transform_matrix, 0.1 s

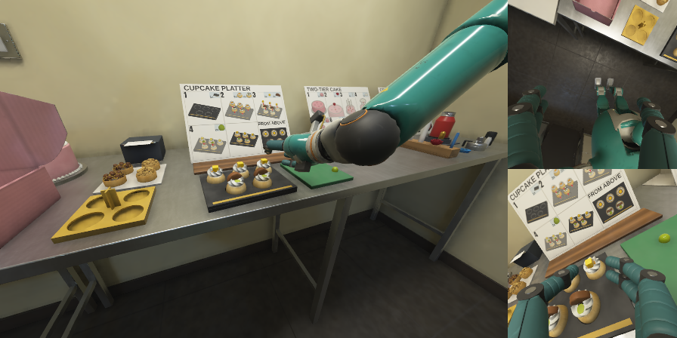R 463 -376 85, 88 -27 -39, -43 -79 -43, 39, tips 0 -29 145, 12 27 146, -12 27 147. L 382 215 412, -1 -1 -100, 0 -100 1, 126, tips 0 75 145, 12 -74 147, -12 -74 147. Base. Head -39 24. Camera 179 -59 232, 71 -58 -41, -63 -77 0
right matrix: 0.197 -0.432 0.880 0.463 -0.548 -0.793 -0.266 -0.376 0.813 -0.429 -0.393 0.085; gripper: 0.039; thumb: 0.000 -0.029 0.145; index: 0.012 0.027 0.146; middle: -0.012 0.027 0.147
left matrix: 1.000 0.000 -0.006 0.382 0.000 -1.000 -0.006 0.215 -0.006 0.006 -1.000 0.412; gripper: 0.126; thumb: 0.000 0.075 0.145; index: 0.012 -0.074 0.147; middle: -0.012 -0.074 0.147
base: 0.000 0.000 0.000
head: -0.687 0.420

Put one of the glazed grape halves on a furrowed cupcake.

right matrix: 0.157 -0.556 0.816 0.462 -0.779 -0.577 -0.244 -0.396 0.607 -0.598 -0.524 0.086; middle: -0.012 0.028 0.146
left matrix: 1.000 0.000 -0.006 0.382 0.000 -1.000 -0.005 0.215 -0.006 0.005 -1.000 0.412
